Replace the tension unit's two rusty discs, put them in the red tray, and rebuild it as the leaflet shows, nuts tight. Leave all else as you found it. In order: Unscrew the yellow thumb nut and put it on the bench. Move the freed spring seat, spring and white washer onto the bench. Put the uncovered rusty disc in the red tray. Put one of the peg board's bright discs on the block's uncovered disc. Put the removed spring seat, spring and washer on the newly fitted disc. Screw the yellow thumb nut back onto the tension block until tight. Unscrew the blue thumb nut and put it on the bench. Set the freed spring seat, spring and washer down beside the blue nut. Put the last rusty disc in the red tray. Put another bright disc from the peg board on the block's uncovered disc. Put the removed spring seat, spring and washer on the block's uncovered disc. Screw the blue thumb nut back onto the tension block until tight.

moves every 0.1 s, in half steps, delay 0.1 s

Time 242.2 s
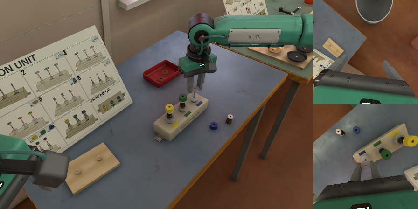C543 R528635412499600501410500457027e621578398 L453584284500600500476500403110e459544192

R502508498
R502508496
R502508496
R502508498
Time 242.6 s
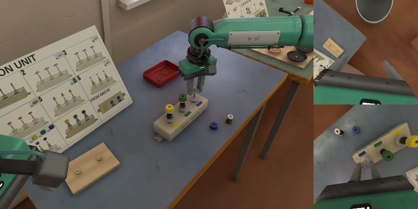C543 R528637412499600501410500457027e621578398 L453584284500600500476500403110e459544192

R502508498
R500508498
R500508496
R502508496
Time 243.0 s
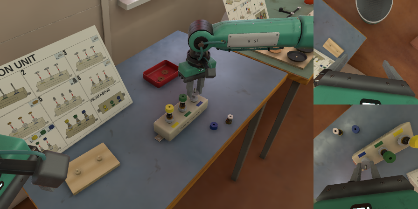C543 R528640412499600501410500457027e621578398 L453584284500600500476500403110e459544192

R502508498
R502508498
R502508498
R502508498
